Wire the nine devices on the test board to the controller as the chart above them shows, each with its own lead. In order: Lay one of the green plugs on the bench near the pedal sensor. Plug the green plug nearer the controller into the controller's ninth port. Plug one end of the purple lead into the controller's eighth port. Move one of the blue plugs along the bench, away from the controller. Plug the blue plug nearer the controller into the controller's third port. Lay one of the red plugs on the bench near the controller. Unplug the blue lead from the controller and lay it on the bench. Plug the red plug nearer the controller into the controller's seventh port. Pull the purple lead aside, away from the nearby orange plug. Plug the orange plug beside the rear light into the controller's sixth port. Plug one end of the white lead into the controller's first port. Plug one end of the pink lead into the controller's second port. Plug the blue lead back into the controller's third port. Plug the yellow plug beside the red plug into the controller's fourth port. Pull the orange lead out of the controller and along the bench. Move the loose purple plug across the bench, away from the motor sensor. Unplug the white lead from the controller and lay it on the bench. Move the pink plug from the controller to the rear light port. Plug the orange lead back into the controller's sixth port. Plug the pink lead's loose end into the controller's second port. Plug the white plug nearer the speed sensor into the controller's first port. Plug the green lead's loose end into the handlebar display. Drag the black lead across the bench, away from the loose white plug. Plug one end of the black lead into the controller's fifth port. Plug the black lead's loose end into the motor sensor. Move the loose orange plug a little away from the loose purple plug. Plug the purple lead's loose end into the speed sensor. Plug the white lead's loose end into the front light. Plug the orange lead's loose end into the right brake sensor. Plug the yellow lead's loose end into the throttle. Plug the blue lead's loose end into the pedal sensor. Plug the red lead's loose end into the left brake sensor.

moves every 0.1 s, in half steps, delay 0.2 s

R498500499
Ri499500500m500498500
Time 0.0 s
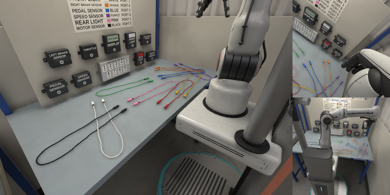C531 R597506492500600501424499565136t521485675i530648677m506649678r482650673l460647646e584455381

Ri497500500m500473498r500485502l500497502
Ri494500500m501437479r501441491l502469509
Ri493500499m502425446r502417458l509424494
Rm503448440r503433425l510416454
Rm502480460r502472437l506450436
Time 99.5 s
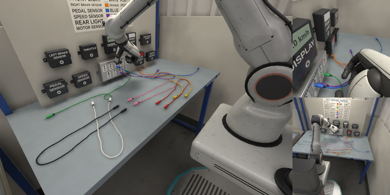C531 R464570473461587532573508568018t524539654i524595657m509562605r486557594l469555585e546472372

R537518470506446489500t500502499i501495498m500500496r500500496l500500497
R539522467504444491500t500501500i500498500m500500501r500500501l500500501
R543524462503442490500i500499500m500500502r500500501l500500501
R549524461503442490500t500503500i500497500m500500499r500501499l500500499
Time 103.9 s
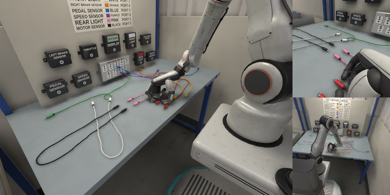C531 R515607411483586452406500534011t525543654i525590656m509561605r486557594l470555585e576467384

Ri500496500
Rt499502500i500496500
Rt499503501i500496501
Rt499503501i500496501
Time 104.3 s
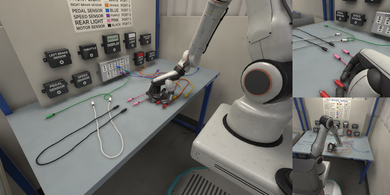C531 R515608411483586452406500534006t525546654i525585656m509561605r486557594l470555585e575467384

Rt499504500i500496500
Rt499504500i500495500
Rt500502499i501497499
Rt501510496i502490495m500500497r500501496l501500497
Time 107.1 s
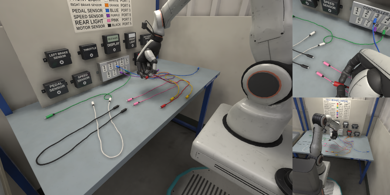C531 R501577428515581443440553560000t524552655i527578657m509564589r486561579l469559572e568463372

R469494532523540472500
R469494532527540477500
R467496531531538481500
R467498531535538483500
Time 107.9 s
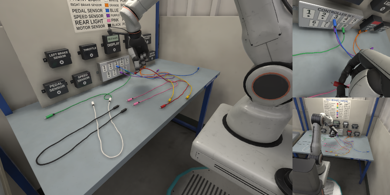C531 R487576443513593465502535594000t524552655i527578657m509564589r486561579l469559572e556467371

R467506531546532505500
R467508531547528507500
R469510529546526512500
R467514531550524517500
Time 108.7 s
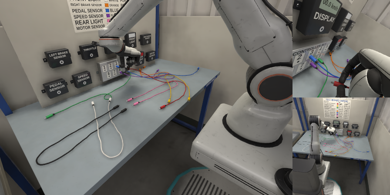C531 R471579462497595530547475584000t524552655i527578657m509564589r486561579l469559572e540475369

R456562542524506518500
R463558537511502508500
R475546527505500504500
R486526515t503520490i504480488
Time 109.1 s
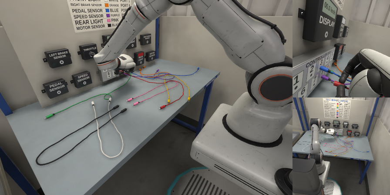C531 R459588472485582555559463572000t524552654i527578657m509564589r486561579l469559572e528488374

R496512505
hold
hold
hold
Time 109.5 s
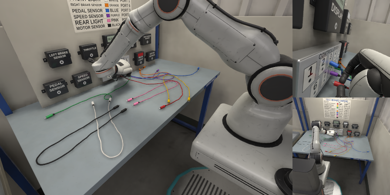C531 R455594476484581557560462570000t524552655i526578657m509564589r486561579l469559572e523495376

hold
hold
hold
hold
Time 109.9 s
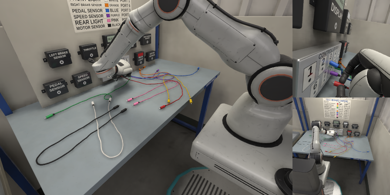C531 R455594476484581557560462571000t524552655i526577657m509564589r486561579l469559572e523495376

hold
hold
hold
hold
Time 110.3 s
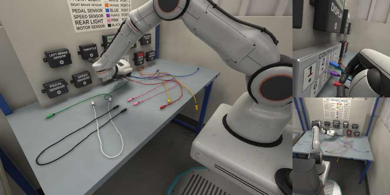C531 R455594476484581557560462571000t524552655i526577657m509564589r486561579l469559572e523495376

hold
hold
hold
hold
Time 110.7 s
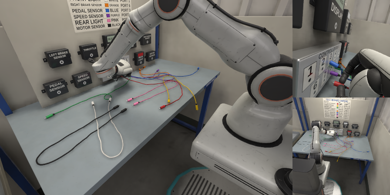C531 R455594476484581557560462571000t524552655i526577657m509564589r486561579l469559572e523495376

hold
hold
hold
hold
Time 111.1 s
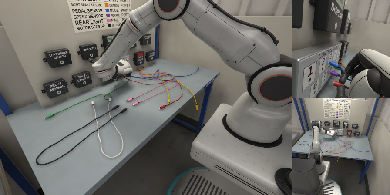C531 R455594476484581557560462571000t524552655i526577657m509564589r486561579l469559572e523495376

R495504506500504503500
R489508514502510504500
R485510516503512502500
R486508515503510502500
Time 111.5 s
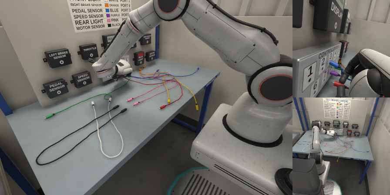C531 R455595477484580557561462570000t524552655i526577657m509564589r486561579l469559572e522496377

R489506512
R493504510
R493502510
R493502510
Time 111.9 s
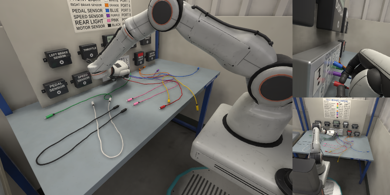C531 R452596479487579560567462564000t524552655i526577657m509564589r486561579l469559572e519503378

R493502510
R494502508
R494502508
hold
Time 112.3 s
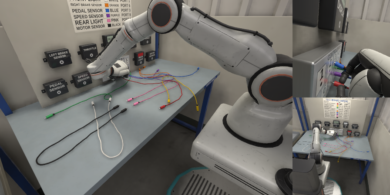C531 R451596480487578561567462564000t524552655i526578657m509564589r486561579l469559572e518504378

R495502506
hold
hold
R498500503
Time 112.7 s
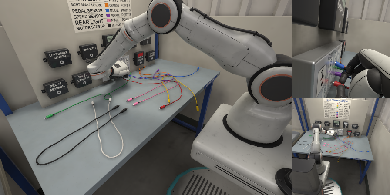C531 R451596480487578561567462563000t524552655i526578657m509564589r486561579l469559572e518505379

R503500500
R501498498
R496498499
R493498502
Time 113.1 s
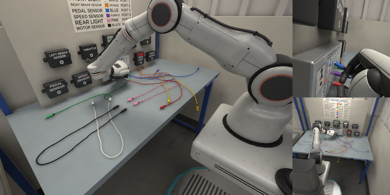C531 R452596480487578561567462564000t524552655i526578657m509564589r486561579l469559572e518504378

R491498506
R490498507
hold
R491498506
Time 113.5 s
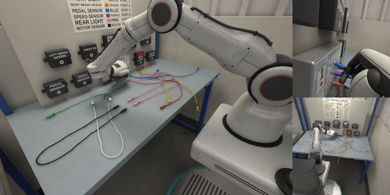C531 R451596480487579560567462564000t524552655i526578657m509564589r486561579l469559572e518504378

hold
hold
R496498502
R500498500
R500496497
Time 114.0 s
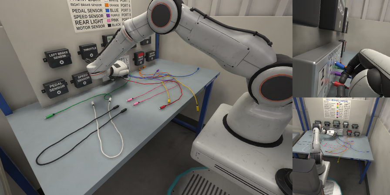C531 R451596480487578561568462563000t524552655i526578657m509564589r486561579l469559572e518505378

R497494498
R492496501
R491496506
R491496506
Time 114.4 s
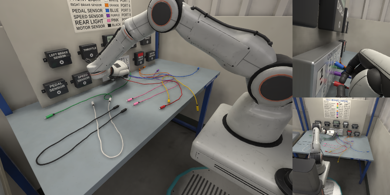C531 R451596480486579560567462564000t524552655i526578657m509564589r486561579l469559572e519504378

R490496507
hold
hold
hold
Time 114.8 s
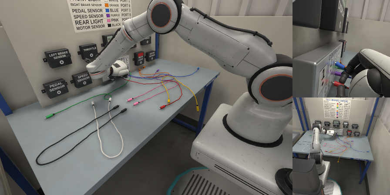C531 R451596480487578561568463563000t524552655i526578657m509564589r486561579l469559572e518505378

hold
hold
R496496502
R500496497
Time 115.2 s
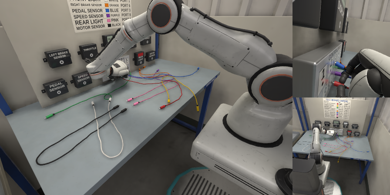C531 R451596480486578561568463563000t524552655i526578657m509564589r486561579l469559572e518505378

hold
R497494500
R495494504
R492496504
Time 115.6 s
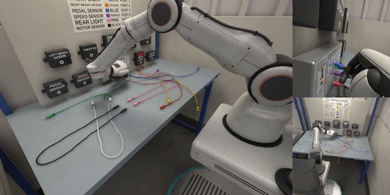C531 R451596479486579560567463564000t524552655i526578657m509564589r486561579l469559572e518504378

R491496506
R490496507
hold
hold
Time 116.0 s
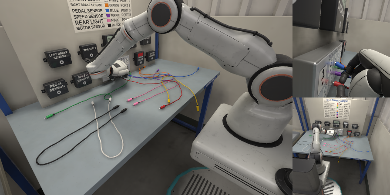C531 R451596480487579560567463564000t524552655i526578657m509564589r486561579l469559572e518504378

R496496502
R502494497
R508494493
R511496488
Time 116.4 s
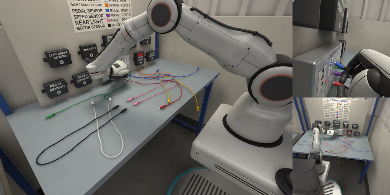C531 R451596479486578561567463564000t524552655i526578657m509564589r486561579l469559572e518504378

R515496486
R518496486
R517498488
R512498491t503519490i504482489
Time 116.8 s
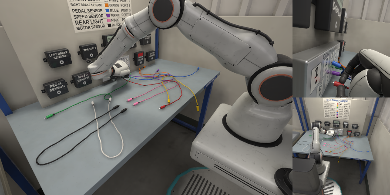C531 R453595477486579560566462565000t524552655i526578657m509564589r486561579l469559572e519501377

R506498495t503518491i504483490
Rt503514494i503487493m500500499r500501499l500501499
R503500500t502510496i502490495
hold
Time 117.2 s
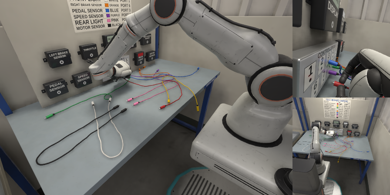C531 R455595475487579560566462565000t524552655i526578657m509564589r486561579l469559572e521499376

R503498500l501499501
hold
R508496493
R516494482
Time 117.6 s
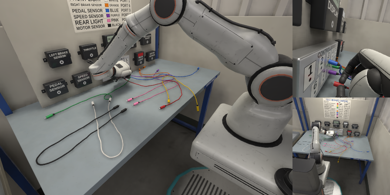C531 R455595475487579560566462565000t524552655i526578657m509564588r486562578l468560571e520499376

R525494469496498502500
R533494459491496506500t502511495i502489494m500500501r500499500
R537496457488492509500t502513494i502487493
R537500460483486513500t503515492i503485491
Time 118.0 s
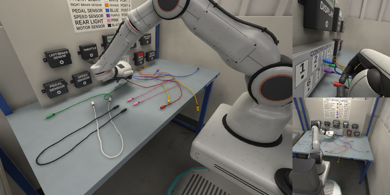C531 R459595470485580558566464566000t524552655i526578657m509564588r486562579l469559572e522495374

R536504465478482513500t503517491i503483490
R535508466474480518500t503519490i504482489
R534516468474480518500t503521489i503480487
R530522473474482515500
